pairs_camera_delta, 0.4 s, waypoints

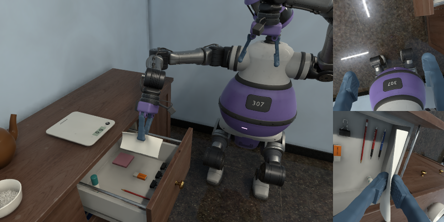R -85 91 779, -20 98 2, -32 -4 -95, 1. L 312 -172 750, 0 85 52, -93 -20 32, 100. Camera 753, 0 -85 -52

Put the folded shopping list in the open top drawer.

R: position x=-12 y=+146 z=+57 rotation rx=-0.1 ry=+0.2 rz=+0.1 grip=-1 | L: position x=+0 y=+0 z=+0
